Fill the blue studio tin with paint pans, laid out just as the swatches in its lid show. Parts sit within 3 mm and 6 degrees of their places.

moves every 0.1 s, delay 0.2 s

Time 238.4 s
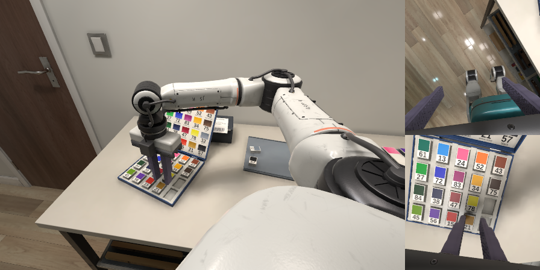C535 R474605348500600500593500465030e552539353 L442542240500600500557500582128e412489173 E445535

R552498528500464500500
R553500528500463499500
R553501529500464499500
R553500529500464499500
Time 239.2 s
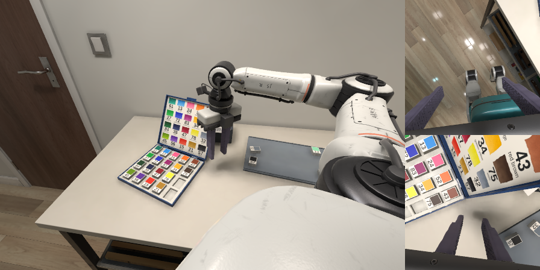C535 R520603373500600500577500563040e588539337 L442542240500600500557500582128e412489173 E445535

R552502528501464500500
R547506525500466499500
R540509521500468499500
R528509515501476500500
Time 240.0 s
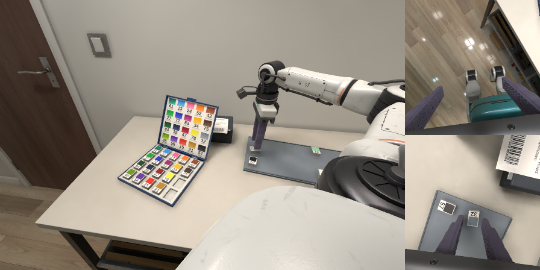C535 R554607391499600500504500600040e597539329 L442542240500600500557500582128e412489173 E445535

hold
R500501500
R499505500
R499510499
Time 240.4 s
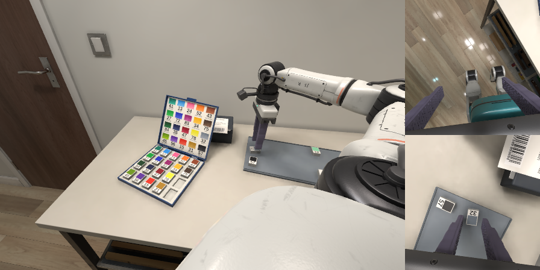C535 R554607391500600500503500600040e597539329 L442542240500600500557500582128e412489173 E445535

R499513499
R500512500
R500509500
R500506500
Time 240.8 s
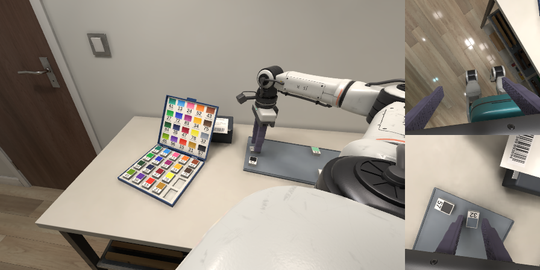C535 R553612390500600500503500600040e596539330 L442542240500600500557500582128e412489173 E445535

hold
hold
R500500500500500500482
hold
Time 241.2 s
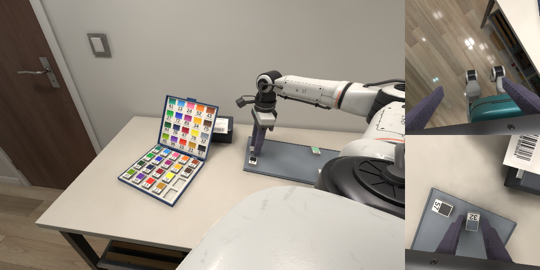C535 R553614390500600500503500600040e596539330 L442542240500600500557500582128e412489173 E445535

hold
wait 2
R500499500500500500494
hold
R500500500
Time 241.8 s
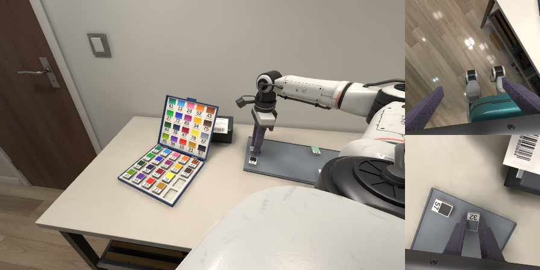C535 R553614390500600500503500600025e596539330 L442542240500600500557500582128e412489173 E445535

hold
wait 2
R500493500
R499487500e502502499
R494483497501499500500e501503499
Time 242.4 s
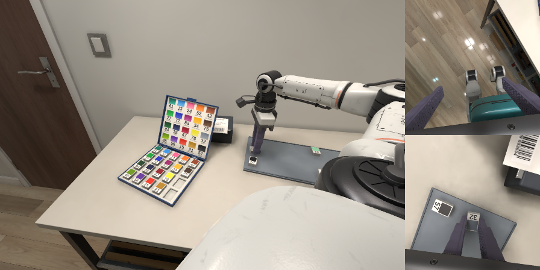C535 R553614390500600499503501600025e596539329 L442542240500600500557500582128e412489173 E445535

R487482492500497500500e499502501
R473484484500491500500e496501504
R460489477499485500500
R452493473499480500500
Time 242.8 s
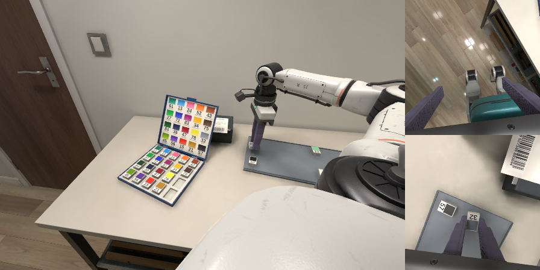C535 R549606388500600500500500600025e596540330 L442542240500600500557500582128e412489173 E445535

R448498471499477500500
R447500470500476500500
R447500470500476501500
R447500470499476501500
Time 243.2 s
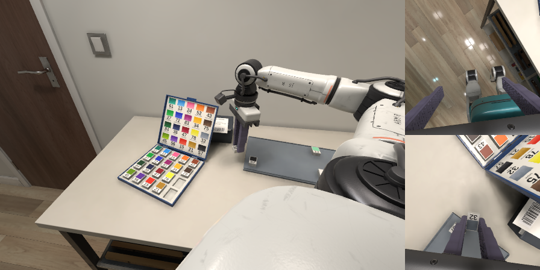C535 R528603376501600500469500595025e589539336 L442542240500600500557500582128e412488173 E445535

R447501470499475500500
R448501470500475500500
R449502470500476501500e461498519
R453506473499477501500e462498517
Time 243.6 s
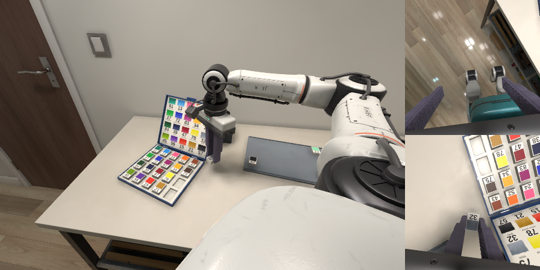C535 R505604363501600500436500577025e575540345 L442542240500600500557500582128e413488173 E445535

R460510477499479501500e465500513
R472510485500485501500e475502509
R484508491500491501500
R493505496500496500500
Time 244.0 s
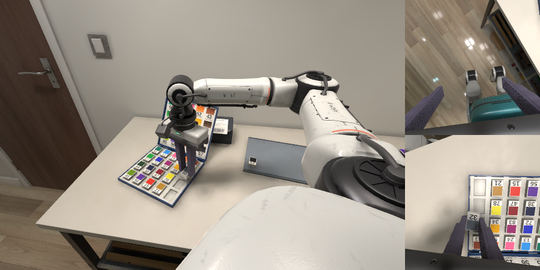C535 R486607352501600500415501552025e560540351 L442543240500600500557500582128e412489173 E445535

R499502499500499500500
hold
hold
R500504500
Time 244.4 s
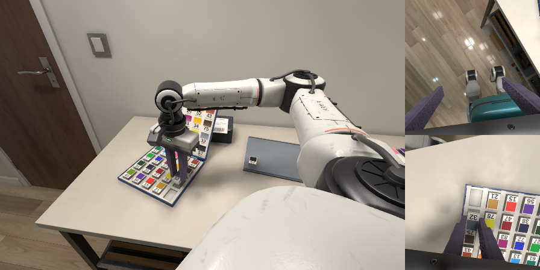C535 R483609350500600500412500547025e558540352 L442542240500600500557500582128e412489173 E445535

R499509500
R499511500
R500510500
R500508500
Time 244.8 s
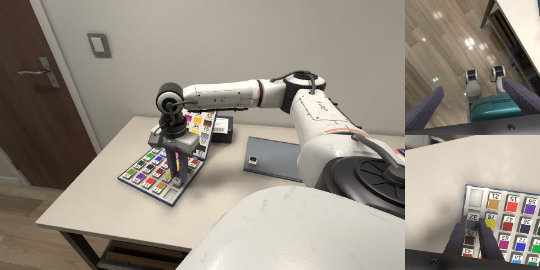C535 R483611350500600500412500547025e558541352 L442542240500600500557500582128e412489173 E445535

R500507500500500500510
R500504500500499500505
hold
hold
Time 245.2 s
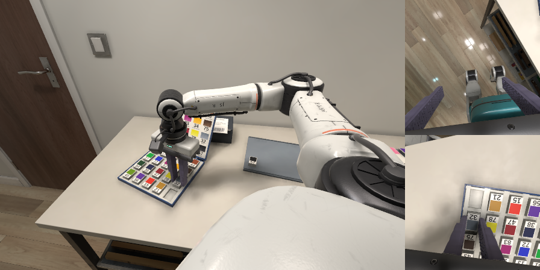C535 R483615350500600500412500547025e558542352 L442542240500600500557500582128e412489173 E445535

hold
hold
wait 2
R500494501
R502486501
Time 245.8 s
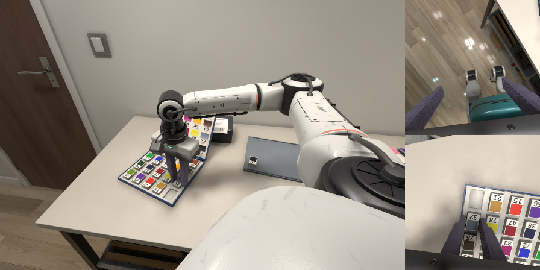C535 R483615350500600500411500546030e558542352 L442542240500600500557500582128e412489173 E445535

R510479503
R521477507500499500510
R535480513500498500500
R547486517500497500500
